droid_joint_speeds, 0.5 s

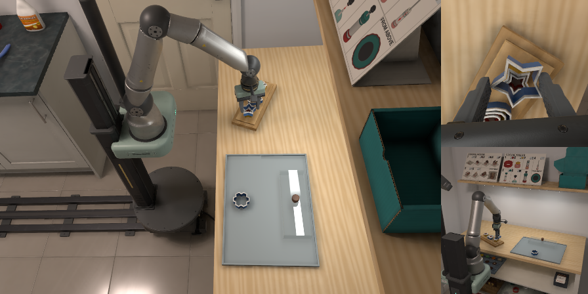R joints -1 17 2 116 -2 47 82, 477 24 975, 0 -1 -100, -97 -22 0, 55. Torso joints 511. Camera 445 -937 2087, -6 57 -82, 100 1 -7

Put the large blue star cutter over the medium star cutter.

[-0.07, 0.02, 0.02, 0.01, -0.01, -0.03, 0.09, 0.58, 0.000]
